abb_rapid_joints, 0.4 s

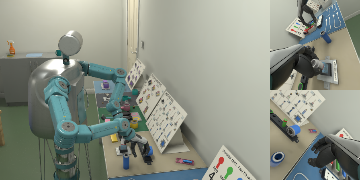R joints 48 66 -59 112 49 -52 34, 482 -300 133, 0 0 -100, 97 26 0, 28, tips 16 25 124, 24 68 125, 6 68 125. L joints 85 9 -116 105 31 -54 81, 390 -69 80, 1 0 -100, -75 66 0, 25, tips 16 -27 124, 24 -67 125, 6 -66 124. Torso joints 362. Base. Camera 440 -1494 920, 1 94 -34, 100 0 2
T_ROB_R: MoveAbsJ [47.6,65.8,-58.5,111.6,48.8,-52.4,34.0], vmax, fine, tool0;
T_ROB_R: g_MoveTo 27.9;
T_ROB_R: Set_thumb [15.5,25.4,124.0];
T_ROB_R: Set_index [24.0,68.5,125.3];
T_ROB_R: Set_middle [6.3,68.2,125.0];
T_ROB_L: MoveAbsJ [84.6,9.0,-116.2,104.7,31.1,-53.9,81.1], vmax, fine, tool0;
T_ROB_L: g_MoveTo 24.6;
T_ROB_L: Set_thumb [15.7,-26.9,123.8];
T_ROB_L: Set_index [23.8,-66.5,124.9];
T_ROB_L: Set_middle [5.6,-66.4,124.4];
Set_torso [361.6];
Set_base [0.0,0.0,0.0];

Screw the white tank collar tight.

T_ROB_R: MoveAbsJ [47.5,65.8,-58.5,111.6,48.9,-52.3,33.9], vmax, fine, tool0;
T_ROB_R: g_MoveTo 28.3;
T_ROB_R: Set_thumb [15.5,24.8,124.0];
T_ROB_R: Set_index [24.0,68.8,125.2];
T_ROB_R: Set_middle [6.3,68.1,125.0];
T_ROB_L: MoveAbsJ [103.9,-1.5,-140.6,93.7,54.3,-2.8,48.2], vmax, fine, tool0;
T_ROB_L: g_MoveTo 9.8;
T_ROB_L: Set_thumb [17.7,-55.6,112.9];
T_ROB_L: Set_index [21.6,-50.1,120.1];
T_ROB_L: Set_middle [6.0,-52.9,119.3];
